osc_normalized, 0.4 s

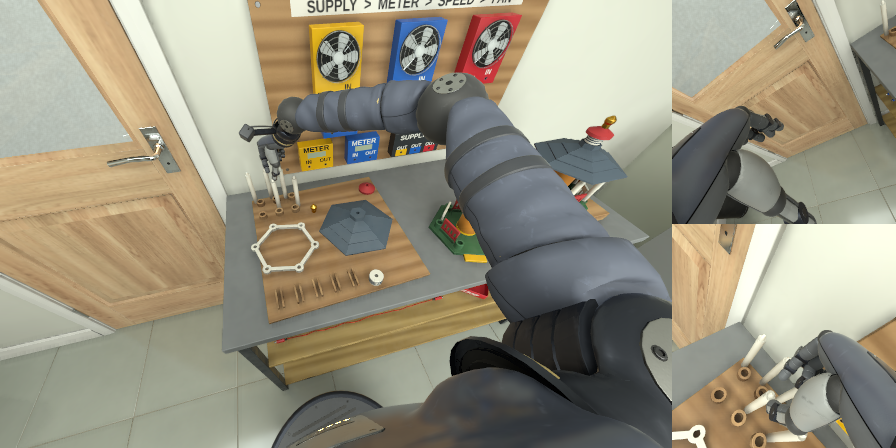R 721 -98 156, -3 13 -99, 97 24 0, 14, tips 15 27 124, 15 68 126, 7 43 74, -10 40 66, -21 39 60. L 421 340 312, 0 0 -100, -100 0 0, 96, tips 15 12 123, 21 -106 124, 4 -106 125, -13 -107 122, -28 -104 102. Base. Camera 121 -31 598, 59 -27 -76, -41 -91 0

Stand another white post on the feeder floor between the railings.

[0.001, 0.000, -0.048, 0.000, 0.000, 0.000, 0.71, 0.000, 0.000, 0.000, 0.000, 0.000, 0.000, 0.000, 0.000, 0.000, 0.000, 0.000, 0.000, 0.000, 0.000, 0.000, 0.000, 0.000, 0.000, 0.000, 0.000, 0.000, -1.00, 0.000, 0.000, 0.000, 0.000, 0.000, 0.000, 0.000, 0.000, 0.000, 0.000, 0.000, 0.000, 0.000, 0.000, 0.000, 0.000, 0.000, 0.000]
